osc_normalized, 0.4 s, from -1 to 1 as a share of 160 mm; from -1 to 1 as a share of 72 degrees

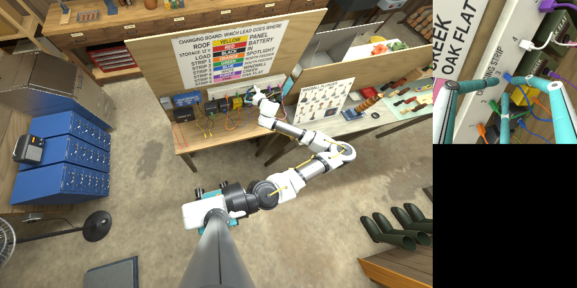R 653 -403 268, 83 -2 -55, -55 6 -83, 26, tips 0 -19 199, 17 10 199, -17 10 199. Base. Camera 36 -26 1048, 37 -8 -93, -24 -97 -1

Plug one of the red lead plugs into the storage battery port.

[-0.316, 0.321, 0.084, 0.093, 0.279, -0.301, 0.70, 0.000, 0.000, 0.000, 0.000, 0.000, 0.000, 0.006, -0.006, 0.000, 0.000, 0.000, 0.000]
